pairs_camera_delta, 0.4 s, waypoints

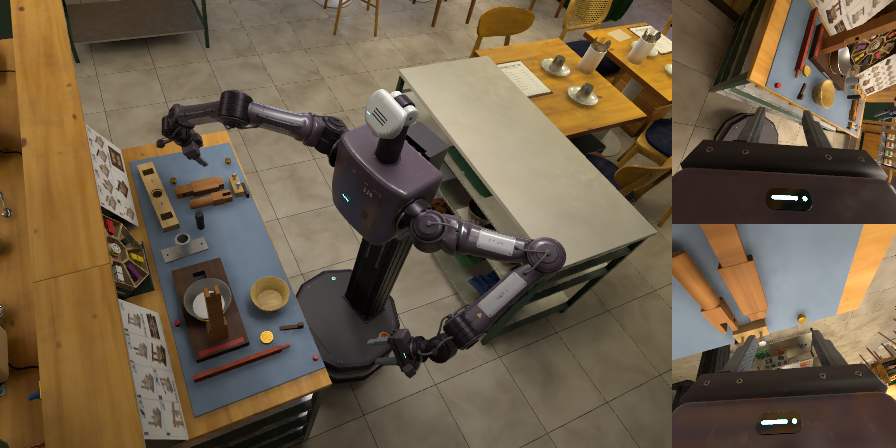R -510 -266 1801, 23 31 92, -31 -88 37, 78. L 115 368 1361, -78 21 59, -39 -90 -19, 52. Base. Camera 1490, 13 -60 -79

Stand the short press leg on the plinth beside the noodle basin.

R: position x=-40 y=+81 z=+7 rotation rx=-13.6 ry=-8.4 rz=-1.6 | L: position x=+0 y=+0 z=+0 | base forward=+0 left=+0 turn_left=+0.0
